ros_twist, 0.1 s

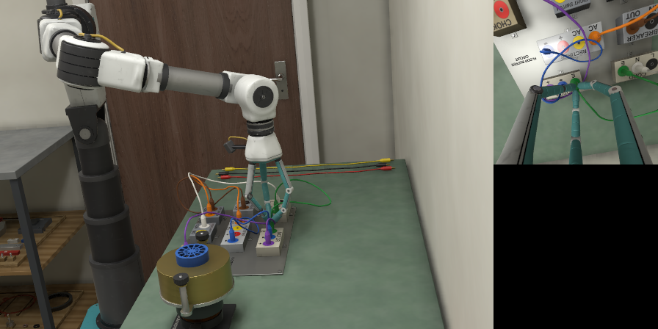R 511 -532 62, 0 0 -100, 80 60 0, 3, tips 0 -5 199, 9 6 199, -7 4 198. Base. Camera 516 -1955 664, -3 95 -31, 99 0 -11

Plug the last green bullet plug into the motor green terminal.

twist: {linear: {x: -0.007, y: -0.008, z: -0.001}, angular: {x: 0.00, y: 0.00, z: 0.00}}
gripper: {position: 0.008}
thumb: {thumb_x: 0.000, thumb_y: 0.000, thumb_z: 0.000}
index: {index_x: 0.000, index_y: 0.000, index_z: 0.000}
middle: {middle_x: 0.000, middle_y: 0.000, middle_z: 0.000}
cmd_vel: {linear: {x: 0.000, y: 0.000}, angular: {z: 0.00}}
